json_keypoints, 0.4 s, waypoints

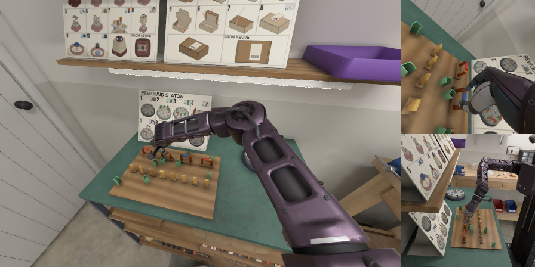R 577 111 959, 14 -16 -98, 73 69 -1, 14, tips 12 21 104, 13 58 105, 5 36 62, -8 34 56, -18 33 50. Base. Head -7 39. Camera 136 -12 1416, 77 -10 -64, -13 -99 0
{"arm": {"points": [560.1, 130.1, 1075.8, 565.0, 99.5, 958.7, 589.4, 122.7, 958.5], "thumb": [12.3, 20.9, 104.2], "index": [12.5, 57.9, 105.2], "middle": [5.1, 36.4, 62.3], "ring": [-8.4, 33.8, 55.6], "little": [-17.9, 32.6, 50.2]}, "base": [0.0, 0.0, 0.000], "head": [-0.127, 0.687]}

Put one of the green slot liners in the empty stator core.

{"arm": {"points": [554.6, 151.5, 1066.4, 571.1, 110.3, 953.6, 594.9, 133.8, 953.5], "thumb": [12.4, 20.9, 104.2], "index": [12.8, 57.8, 104.7], "middle": [4.9, 36.2, 61.5], "little": [-17.7, 32.6, 50.3]}, "base": [0.0, -0.1, 0.000], "head": [-0.125, 0.689]}
